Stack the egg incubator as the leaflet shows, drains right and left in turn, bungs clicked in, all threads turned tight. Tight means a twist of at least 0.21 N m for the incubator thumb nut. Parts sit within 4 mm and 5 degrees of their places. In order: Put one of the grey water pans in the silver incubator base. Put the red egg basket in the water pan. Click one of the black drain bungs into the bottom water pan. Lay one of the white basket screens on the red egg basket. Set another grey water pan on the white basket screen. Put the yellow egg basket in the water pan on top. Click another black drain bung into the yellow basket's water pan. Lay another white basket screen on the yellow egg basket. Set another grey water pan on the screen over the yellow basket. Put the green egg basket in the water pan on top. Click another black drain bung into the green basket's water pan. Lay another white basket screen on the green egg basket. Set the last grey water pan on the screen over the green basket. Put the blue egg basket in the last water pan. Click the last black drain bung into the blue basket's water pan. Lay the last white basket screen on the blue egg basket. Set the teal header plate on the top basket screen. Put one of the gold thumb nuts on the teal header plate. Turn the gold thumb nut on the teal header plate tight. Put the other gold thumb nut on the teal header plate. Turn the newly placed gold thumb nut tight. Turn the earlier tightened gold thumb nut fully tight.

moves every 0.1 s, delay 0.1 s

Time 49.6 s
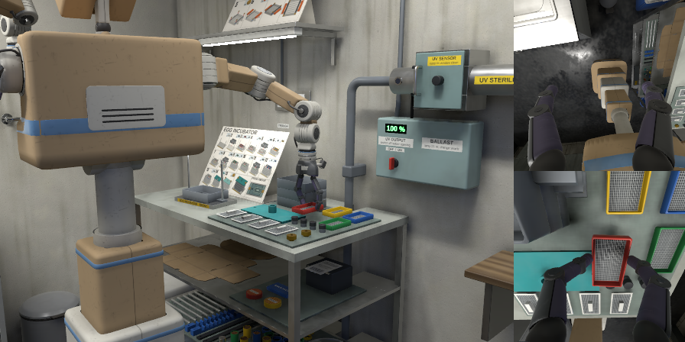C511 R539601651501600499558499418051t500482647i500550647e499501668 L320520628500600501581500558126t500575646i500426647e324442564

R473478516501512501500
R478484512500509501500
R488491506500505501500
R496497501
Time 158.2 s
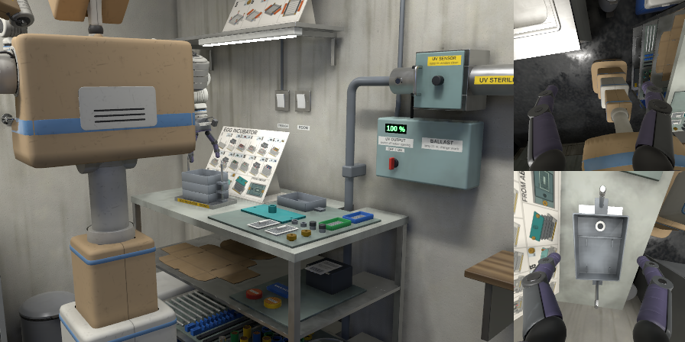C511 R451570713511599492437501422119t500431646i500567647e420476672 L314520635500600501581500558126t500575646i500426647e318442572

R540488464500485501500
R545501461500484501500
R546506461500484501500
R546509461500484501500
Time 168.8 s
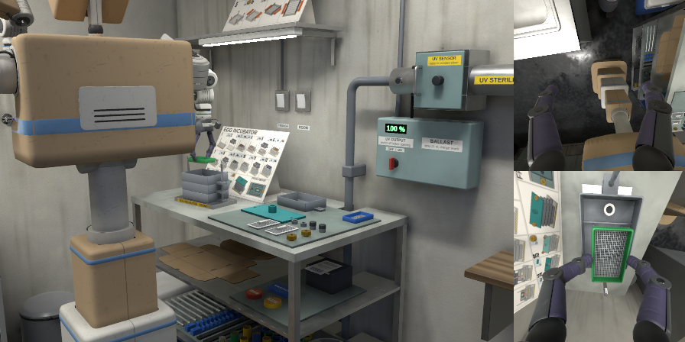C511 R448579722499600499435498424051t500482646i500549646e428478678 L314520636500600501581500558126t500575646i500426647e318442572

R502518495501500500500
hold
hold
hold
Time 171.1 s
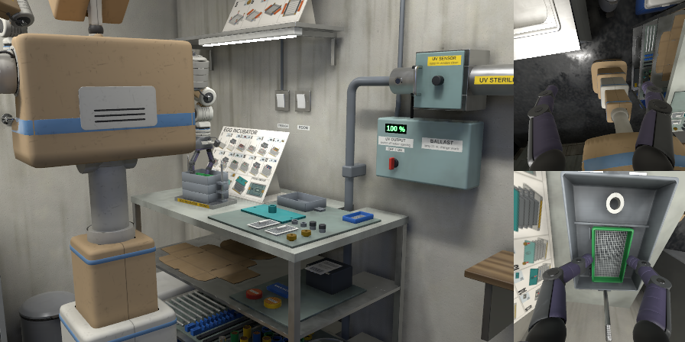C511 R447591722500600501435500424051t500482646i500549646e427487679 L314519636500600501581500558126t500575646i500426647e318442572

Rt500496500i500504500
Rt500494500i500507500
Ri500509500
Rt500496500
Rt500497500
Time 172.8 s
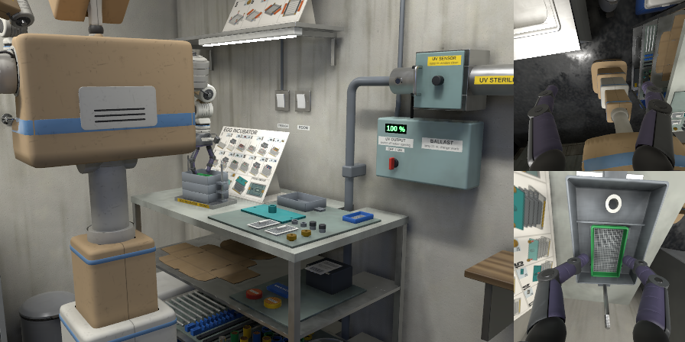C511 R447585722499600501435500424049t500475646i500541647e426481678 L314519636500600501581500558126t500575646i500426647e318442571

R508453488500498500500i500488500
R517461479500497501500i500488500
R527476468500495501500t500504499i500495499
R536491461500494501500t500501500i500496500
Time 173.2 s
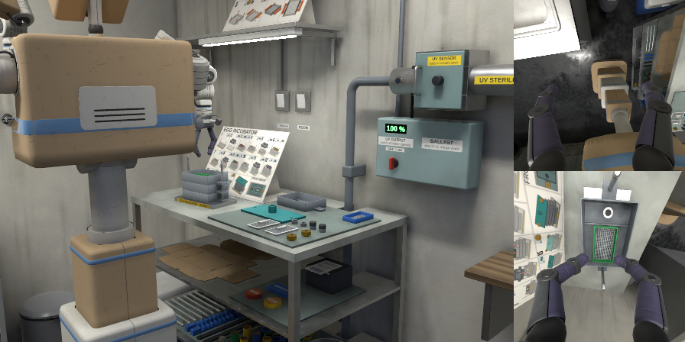C511 R451567717499600502437501422036t500475646i500528647e426470673 L314519635500600501581500558126t500575646i500426647e318442572

R539501457500493502500t500503500i500495499
R539504456500493502500t500506499i500489498
R539506457501493501500t500498500i500499500
R538508457501493501500
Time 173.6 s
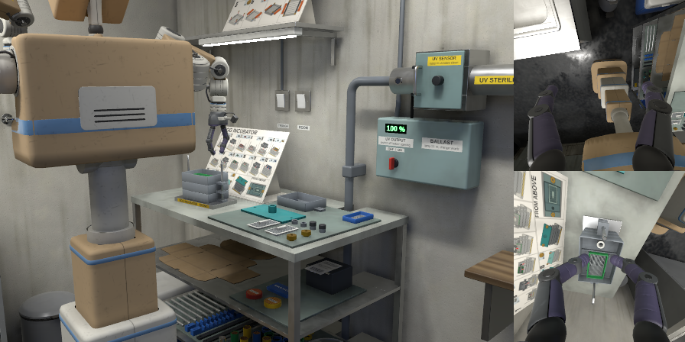C511 R467567701496600503445500417024t500480645i500521645e431470676 L314519636500600501581500558126t500575646i500426647e318442572

R537511458500493501500t500495501e525508511
R537512458500493502500e530510512
R538514457501493502500
R537514458501493501500
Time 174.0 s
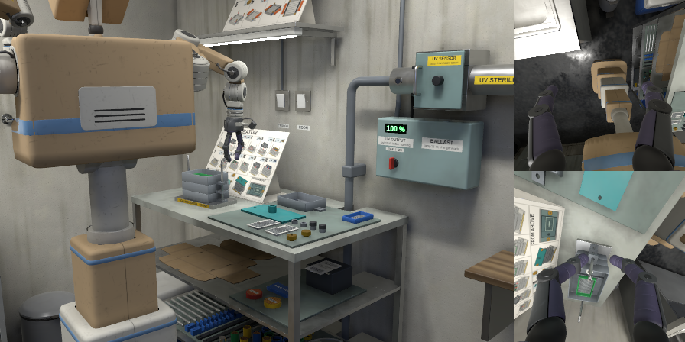C511 R482572684493600504453500412033t500475646i500524646e448473681 L314519636500600501581500558126t500575646i500426647e317442572

R537515458500493501500
R537514458500493502500
R537514458501493502500
R536514459501493501500
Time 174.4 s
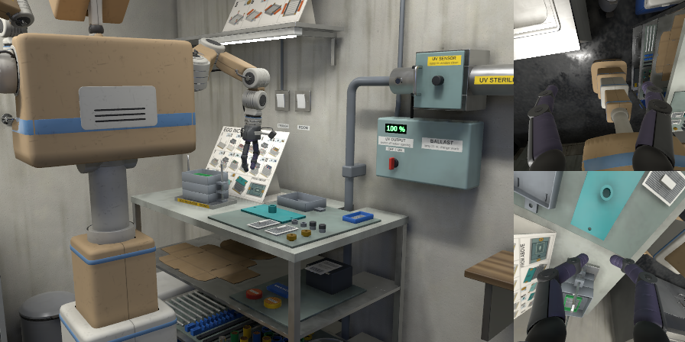C511 R497578668490599504462500408033t500475646i500524646e472481682 L314519636500600501581500558126t500575646i500426647e317442572

R537515458501493501500e542507489
R537515458501493502500e543506484
R536515458501493502500e538511483
R536515458500493501500
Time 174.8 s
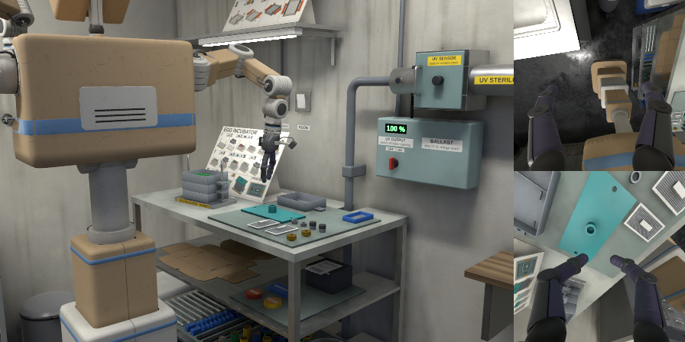C511 R512585651487599504472500404033t500475646i500524646e496487673 L314519636500600501581500558126t500575646i500426647e317442572

R535515460500494501500
R536515460500494501500
R537515459501493501500
R537515459501493501500
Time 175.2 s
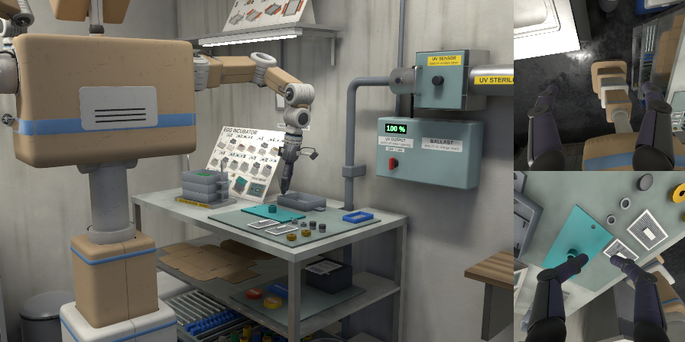C511 R526591635484599503481500402033t500475646i500524646e512495659 L314520636500600501581500558126t500575646i500426647e317442572

R536515461500494501500
R534517463500494501500
R527519472501495501500
R519519482501497500500
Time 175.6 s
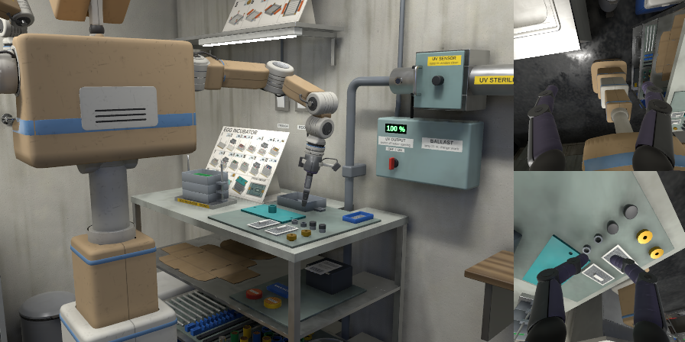C511 R540597619481598502490500401033t500475646i500524646e523503642 L314519636500600501581500558126t500575646i500426647e317442572

R510513491
hold
hold
hold
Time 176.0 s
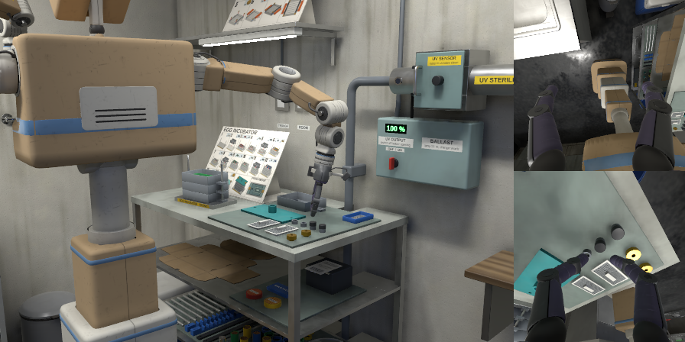C511 R543602617481598502491500400033t500475646i500524646e524505638 L314520636500600501581500558126t500575646i500426647e317442572

R502510499500499500500
R503520498
R502523498
R502520499
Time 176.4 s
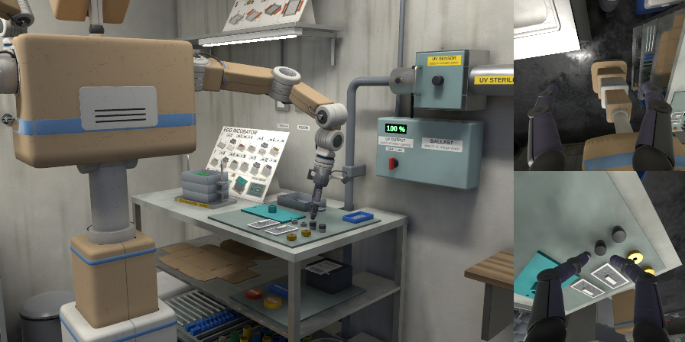C511 R543607616481598502492500400033t500475646i500524646e524507636 L314520636500600501581500558126t500575646i500426647e317442572

R501512499
R502505499
hold
hold
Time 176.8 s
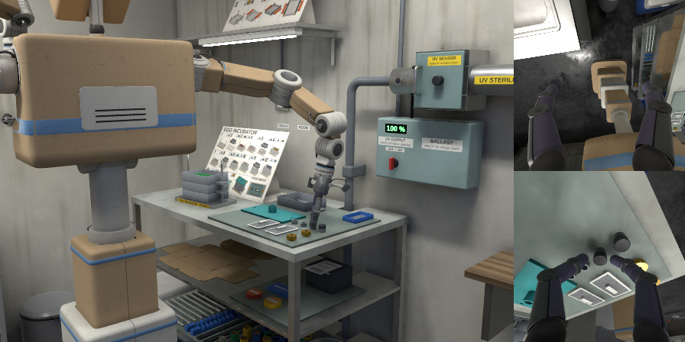C511 R543610616481598502492500400033t500475646i500524646e525509635 L314520636500600501581500558126t500575646i500426647e317442572

Rt500505500i500496500
hold
Rt500505500i500496500
Rt500505500i500496500
Rt500505500i500496500
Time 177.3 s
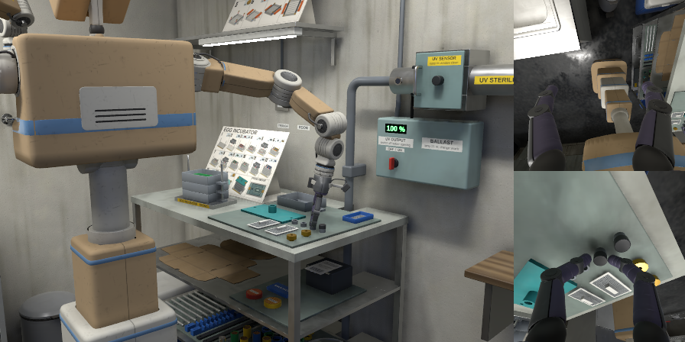C511 R543610616481598501492500400023t500481646i500520646e525509635 L314520636500600501581500558126t500575646i500426647e317442572

Rt500505500i500496500
Rt500501500i500499500
Rt500505498i500491497
Rt500511495i500483493
Rt500515493i500478490
R501499499i500479491
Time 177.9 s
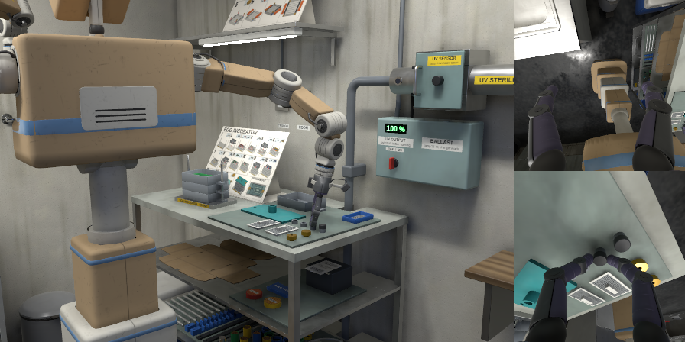C511 R543610616481598501492500400017t500484646i500518646e525509635 L314520636500600501581500558126t500575646i500426647e317442572

R501490499t500514494i500478491
R499479501500498500500
R491471507500492500500
R482468515500486500500
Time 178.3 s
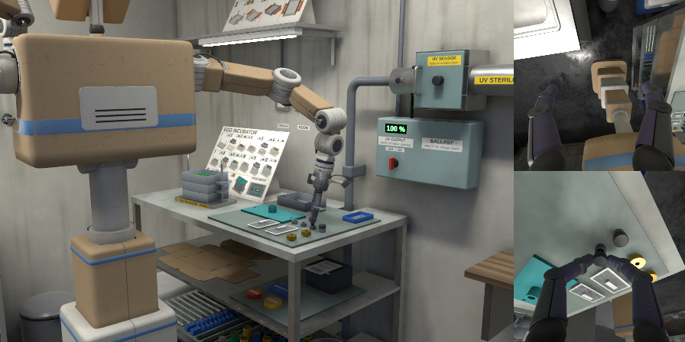C511 R543604617481598501495500400016t500485645i500517646e523504641 L314519635500600501581500558126t500575646i500426647e317442572

R472470523500479500500
R466475528500473501500
R461477531500470501500e451474561
R461477530500470501500
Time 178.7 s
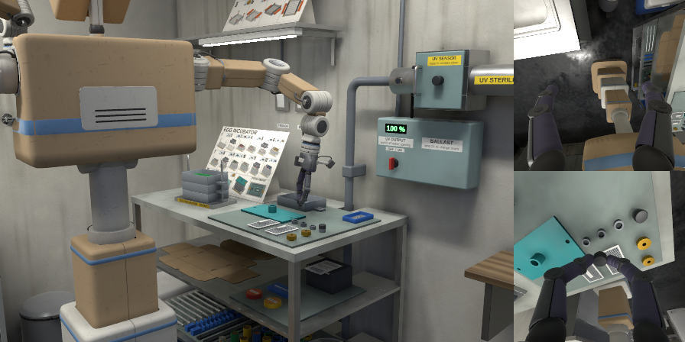C511 R530592628483598495527500404016t500485645i500517646e511495661 L314520636500600501581500558126t500575646i500426647e317442572

R460477530500471501500
R460477531500470502500
R459477531500470502500
R460476531500470501500
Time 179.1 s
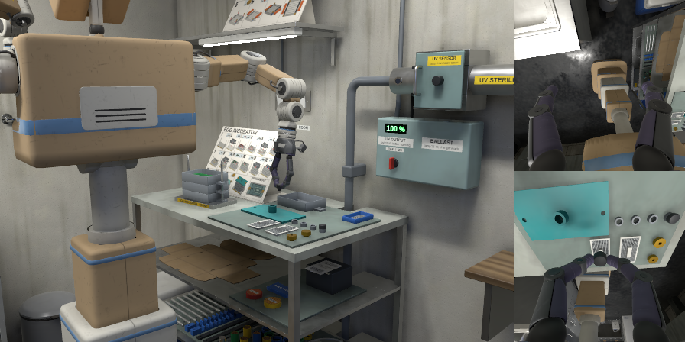C511 R514583641486598488564500423016t500485645i500517646e488487677 L314520636500600501581500558126t500575646i500426647e317442572

R460476530500470501500
R461477530500470501500
R461476530500470501500
R461477530500471501500
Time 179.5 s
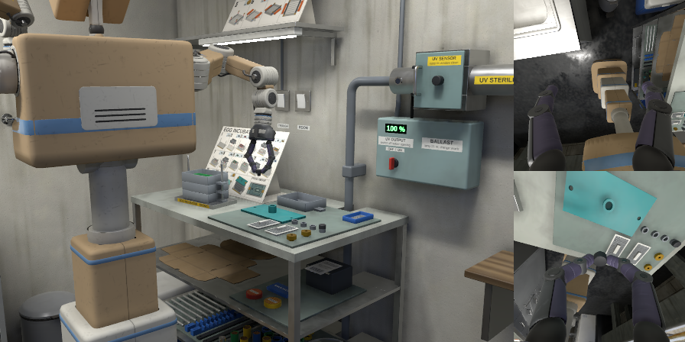C511 R497573654493598483590499457016t500485645i500517646e459480684 L314520636500600501581500558126t500575646i500426647e317442572

R461478533500470501500
R464481535500470501500
R467486540500468501500
R471492543500468500500
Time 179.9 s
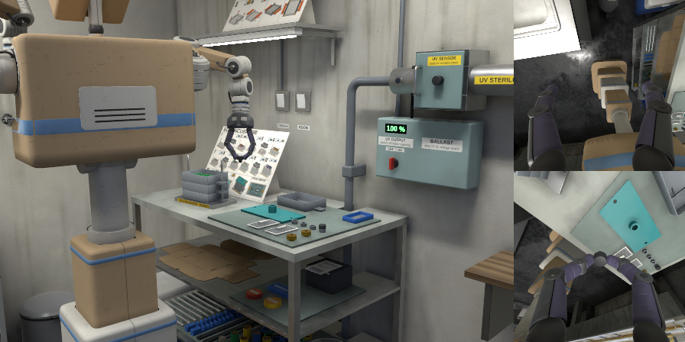C511 R482564669500598481600500500016t500485645i500517646e433474678 L314520636500600501581500558126t500575646i500426647e318442572

R476498546500469500500
R479502548500470501500
R479504548500470501500e488506496
R476505547501470501500e492507498
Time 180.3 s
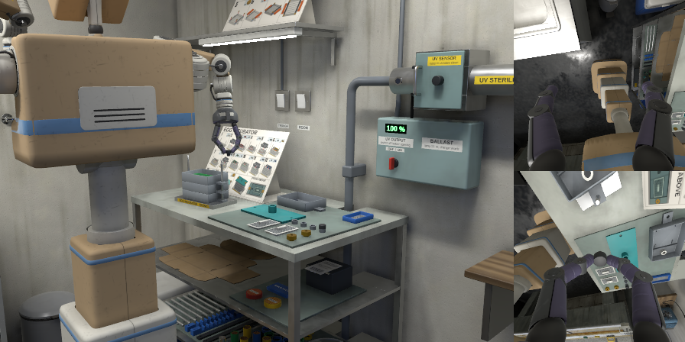C511 R472564690509598481590500543016t500485645i500517646e423476675 L314519636500600501581500558126t500575646i500426647e318442572

R471510540501472501500e492511499
R469517532501474501500
R479532518501483500500
R492544505501493500500
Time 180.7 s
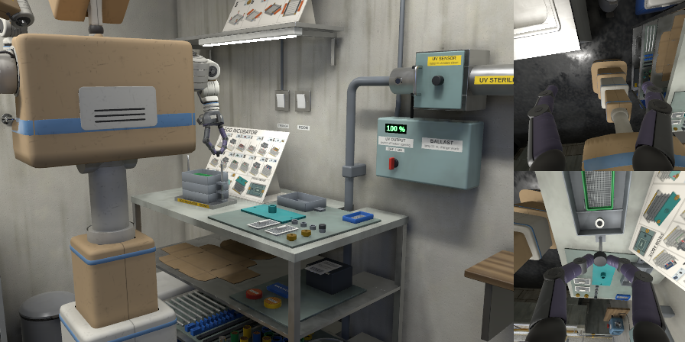C511 R460569706515598486567501574016t500485645i500517646e419482674 L314520636500600501581500558126t500575646i500426647e318442572

R499544499
R501535497501500501500
R502518496
R501507496
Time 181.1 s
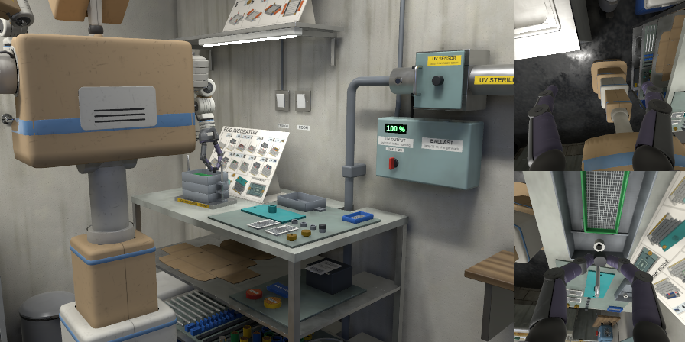C511 R458585707515598486565501576016t500485645i500517646e419492676 L314519636500600501581500558126t500575646i500426647e318442572

hold
hold
R501501495
R500504495
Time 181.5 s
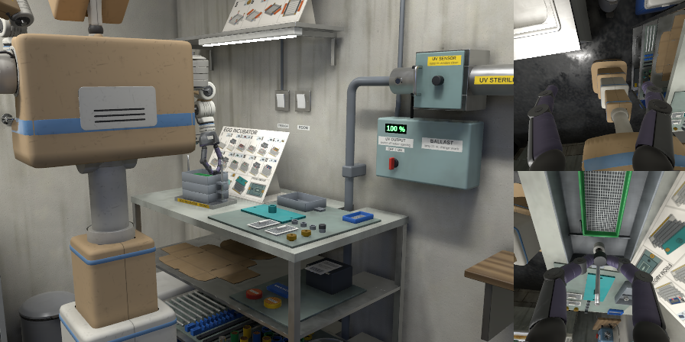C511 R458586707515598487565500576016t500485645i500517646e419492676 L314519636500600501581500558126t500575646i500426647e318442572

R500505495
R500505496
R500505496
R501505496
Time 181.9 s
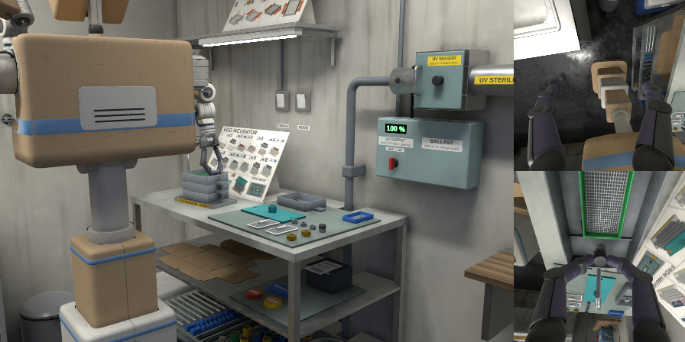C511 R458588707515598487565500576016t500485645i500517646e419494676 L314519636500600501581500558126t500575646i500426647e318442572

hold
hold
hold
Rt500522490i500468484
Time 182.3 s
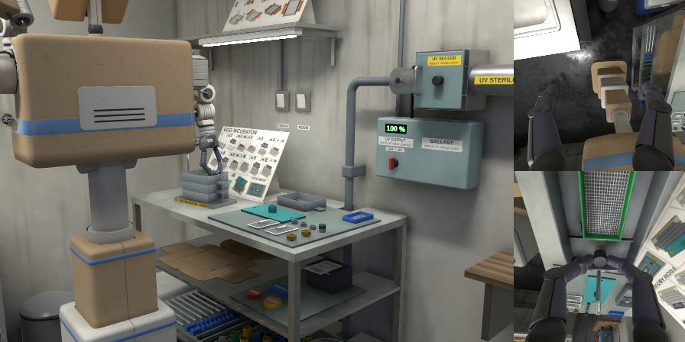C511 R458589707515598487565500576016t500485645i500517646e419494676 L314519635500600501581500558126t500575646i500426647e318442572

Rt500528484i500459475
R501503496t500529484i500458474
R501504495
R501505495
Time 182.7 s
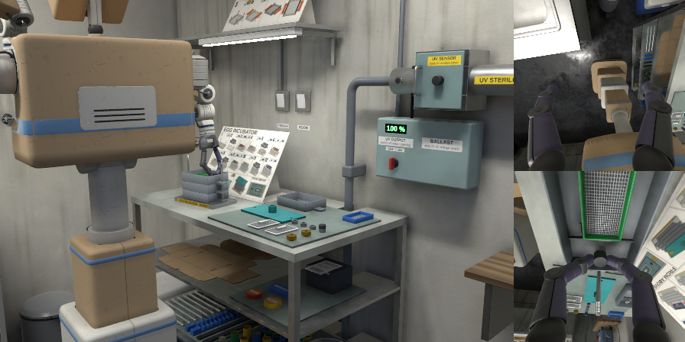C511 R458589707515598487565500576015t500486645i500517645e419494676 L314520635500600501581500558126t500575646i500426647e318442572

R501505495
R501506495
R501507495
hold
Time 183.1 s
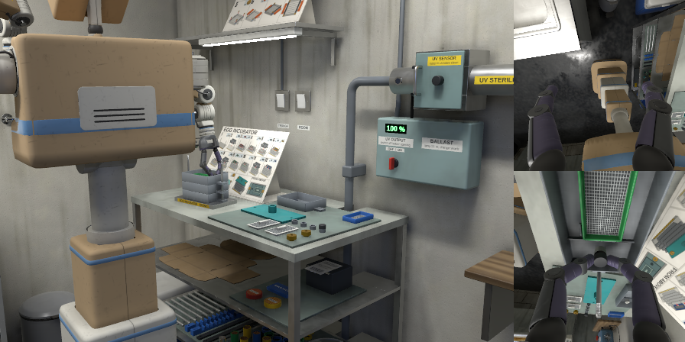C511 R458589707515598487565500576015t500486645i500517645e419495676 L314519635500600501581500558126t500575646i500426647e318442572

hold
R501507494t500530482i500455469
R501508494t500532480i500452466
R501509494t500533480i500452465
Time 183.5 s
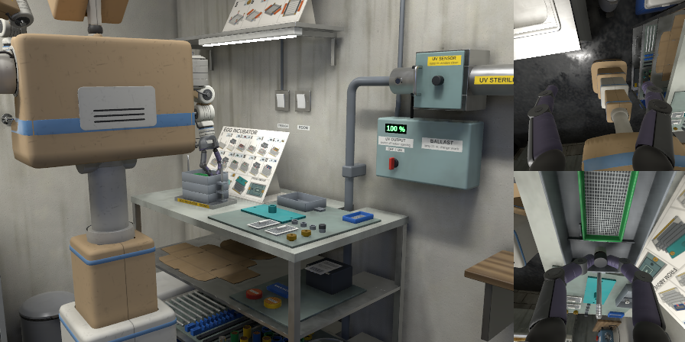C511 R458590707515598488565500576014t500486644i500517645e419495676 L314520635500600501581500558126t500575646i500426647e318442572

R501509494t500533479i500452466
R501509494
R501508494
R501509493
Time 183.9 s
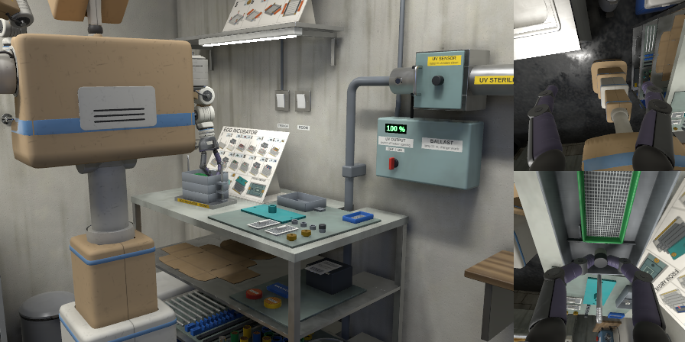C511 R458591707515598488565500576014t500487644i500517645e419496676 L314520635500600501581500558126t500575646i500426647e318442572

R502511493
R502512493
R502512493
hold
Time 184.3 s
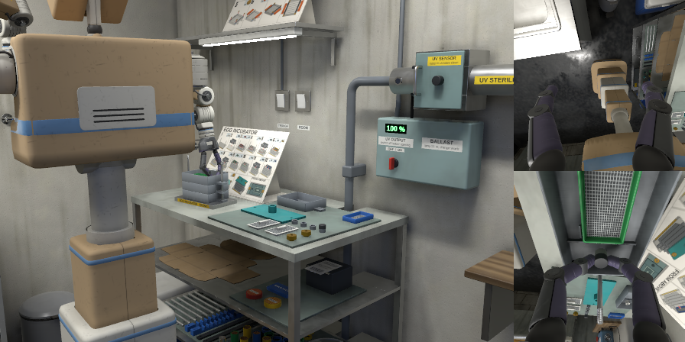C511 R458591706515598488565499576014t500487643i500518645e419496676 L313520635500600501581499558126t500575646i500426647e318442572

R502512494
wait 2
R502508494
R502505495
R502503496
R501501496
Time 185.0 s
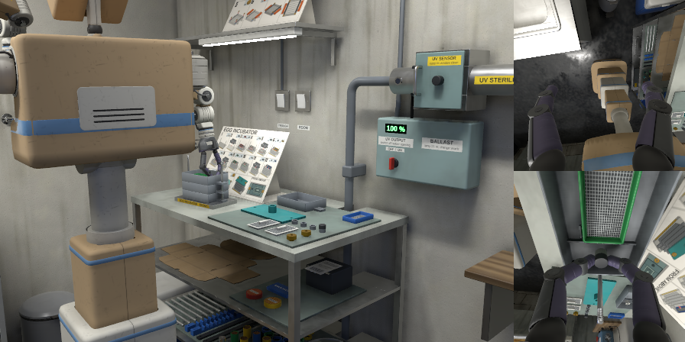C511 R458591707515598488565500576014t500487644i500518645e419496676 L314520635500600501581500558126t500575646i500426647e318442572

R501501496
hold
hold
R501500496t500518491i500472487
Rt500500499i500499500
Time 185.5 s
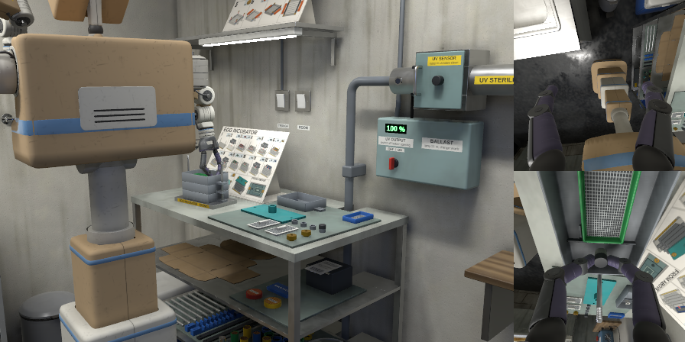C511 R458591707515598487565500576014t500486644i500517645e419496676 L314519635500600501581500558126t500575646i500426647e318442572

R501500496t500498500i500502500
Rt500497500i500503500
hold
R501498496
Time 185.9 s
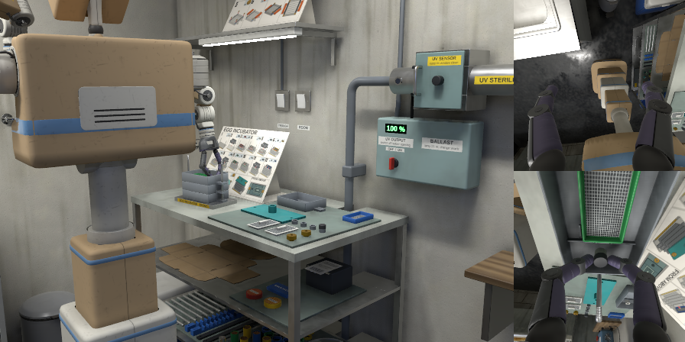C511 R458591707515598487565500576021t500483644i500521645e419496676 L314519636500600501581500558126t500575646i500426647e318442572

R501489496
R500477496e502484501
R500463496t500498500
R502454494500501500500t500496501i500501501
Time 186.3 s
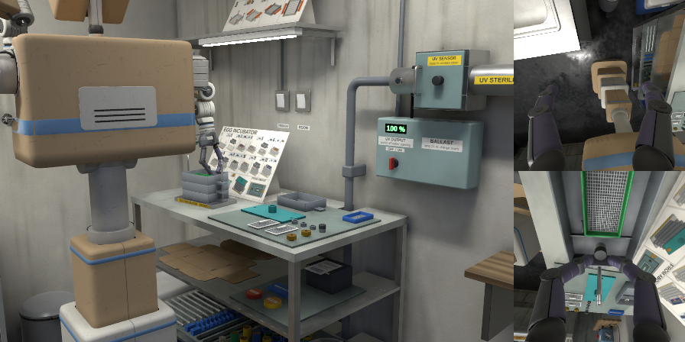C511 R458582707515598488565500576022t500482644i500521645e418489675 L314519636500600501581500558126t500575646i500426647e318442572

R511455488500506500500t500496501
R521463481500512501500t500496501i500502501
R530482472501520502500
R534501462502525502500t500498501
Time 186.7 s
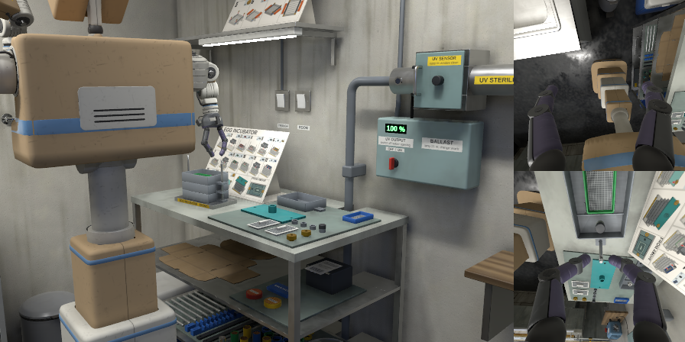C511 R465567701511599487576500565028t500478645i500522646e421479674 L314519635500600501581500558126t500575646i500426647e318442572

R533514456502528502500e516504510
R529519453502528501500
R525520452502527501500
R524520453502527501500
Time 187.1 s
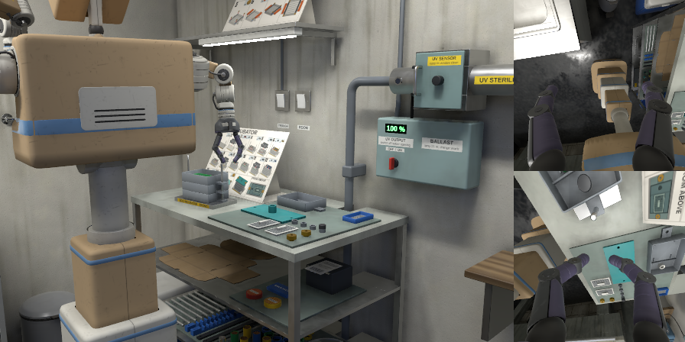C511 R477574683504599488595500530029t500476646i500522646e430482679 L314519636500600501581500558126t500575646i500426647e318442572

R524521453503527501500
R525522452503527500500
R524521452503527500500
R524521452503527500500
